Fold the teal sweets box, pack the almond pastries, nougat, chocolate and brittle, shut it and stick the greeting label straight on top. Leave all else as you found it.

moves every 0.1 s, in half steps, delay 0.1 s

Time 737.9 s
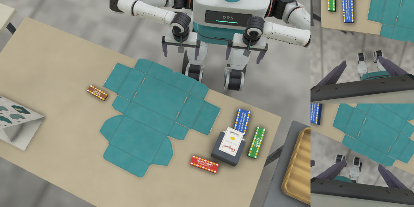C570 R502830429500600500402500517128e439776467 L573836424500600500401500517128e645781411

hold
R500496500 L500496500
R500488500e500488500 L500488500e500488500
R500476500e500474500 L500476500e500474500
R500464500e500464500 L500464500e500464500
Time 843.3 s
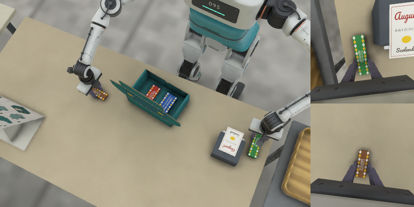C570 R395872403500600500552500585039e429779465 L589872340500600500408500539039e646772377

R514424512500482500500 L500430500
R532422526500462500500 L500416500
R554430541502444499500 L500412500
R567440548502438499500 L500414500
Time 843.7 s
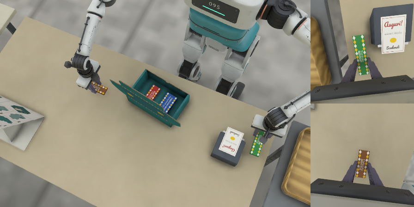C570 R398857406500600499539501592039e425768474 L589858340500600499408500539039e650769380

R578452548502438499500 L500422500
R587462542501438497500e492472553 L500442500e501482502
R594470534501440497500 L498462501
R600480521504442498500 L499480498
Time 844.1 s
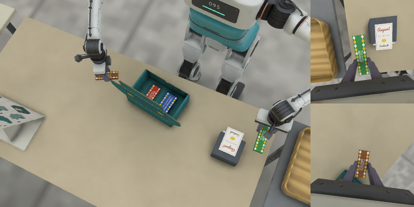C570 R415845416499600499492501600039e421760489 L589841340500600500408500539039e652766381

R602488505504442498500
R602494484501444497500
R599502468501448497500e512492445
R593508453500452500500e520490427
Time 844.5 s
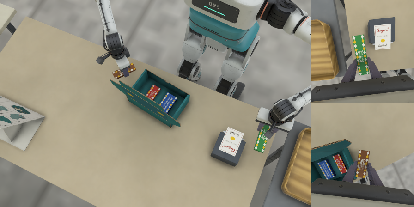C570 R437842417500600500451500587039e421758489 L589838340500600500408500539039e652765381

R584510441500458500500e525498418
R575512434499464498500e530506416
R562512435499470498500e533506423
R546510449497478499500
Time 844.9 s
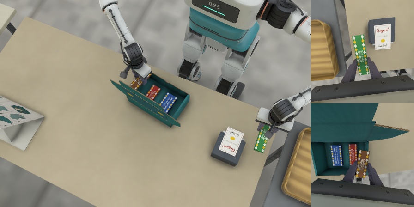C570 R456844405500600501425499566039e427757471 L589838340500600500408500539039e652765381

R531506465497486499500
R515502483
R502500495500498500500
hold
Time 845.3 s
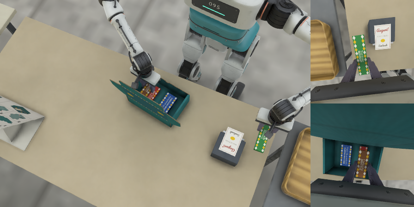C570 R463846397500600500418500557039e431758462 L589838340500600500408500539039e652766381

hold
R501516502
R501536502
R503560503
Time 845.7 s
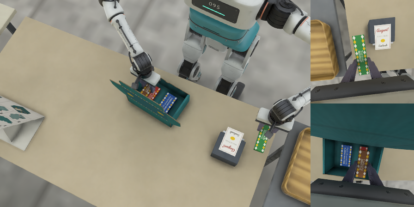C570 R463847397500600500418500557039e431759461 L589838340500600500408500539039e652766381

R503574503e504532488
R503574503498502501500e505532487
R503564501e503530492
R501546502e502526495
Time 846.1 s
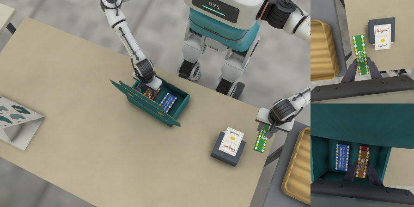C570 R464862397500600500418500557039e432766459 L589838340500600500408500539039e652765381

R500530500500500500514e503512497
R500514500e501508497
Re500502500
hold
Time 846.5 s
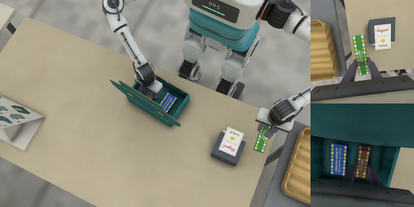C570 R464869397500600500418500557047e433770458 L589839340500600500408500539039e652766381

hold
hold
R500484500 L486500508500506500500
R500466500 L468502516500516500500
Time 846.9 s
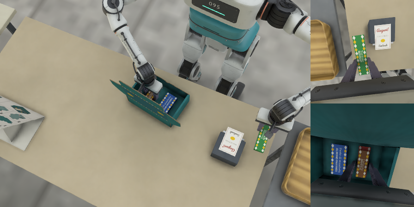C570 R464869397500600500418500557053e433770458 L589839340500600500408500539039e652765381

R500444500 L443504526500526500500
R498426501 L423504534500534500500
R498416501e495454515 L410504539500540500500
R497414503500496500497e496452517 L407506541501544502500
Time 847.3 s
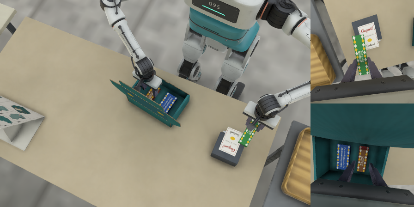C570 R464855397500600500418500557053e432764460 L575839347501600500419501559039e645764376

R488414507498488501500e492456527 L407506543501544502500
R476418514494476502500 L405504544501544502500
R459422521491458504500 L405504543500544500500e417488467
R445426525486444504500 L405506543500544500500e411486472
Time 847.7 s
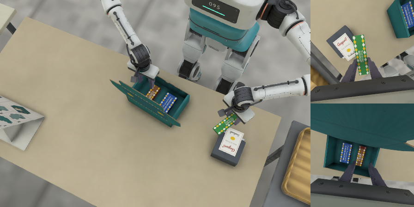C570 R460836400499600496411501545050e429755467 L554841356500600500443500582039e629763367

R440428523481434501500 L405506543499544503500
R438428517480428499500 L405506543499542503500
R439434510480426499500 L405504542501542502500
R441444503481426495500 L405506542500544500500
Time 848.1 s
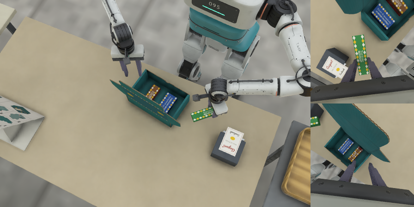C570 R447820404504598482400503495050e423753486 L533842366500600500474500596039e609761362

R438456496482424492500e493514535 L407506541500544500500e401500502
R435470490481424491500e496514510 L407506541499544503500e404500509
R433486484483428490500 L405506542499544503500e409504516
R435502484486436488500 L405506543501544502500
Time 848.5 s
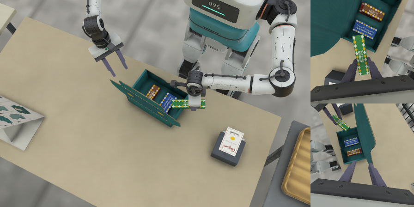C570 R433811403523594475419505442050e421756495 L512844375501600500508500600039e587762363

R448508485490450491500 L405504543501544502500
R465508489493468494500 L407504541499542503500
R482506494497484499500 L412506539499540503500
L418504536499538503500e423510543
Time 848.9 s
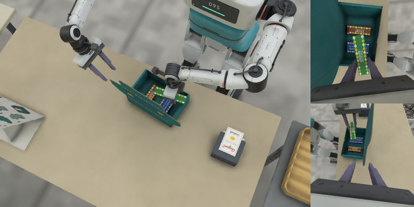C570 R423813400538590479442505418050e422761485 L491845385501600500540500592039e566765369

L438504528499528503500e444502536
Re500498504 L459502517499518503500
L481500506501510502500
hold
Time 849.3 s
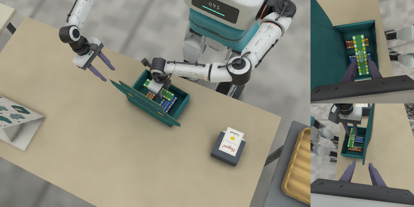C570 R422813400537591479443505418050e422761484 L479846390500600500557500582039e553766377

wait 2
L500498500
hold
L500508500
L500522500
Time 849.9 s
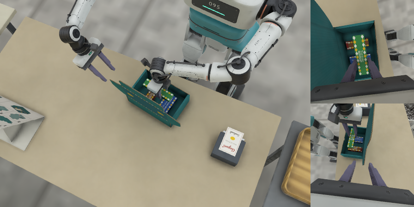C570 R423813400537591479443505418050e422760484 L479846390500600500557500582039e552766377

L500542500
L502562499
L502568499
L500562500
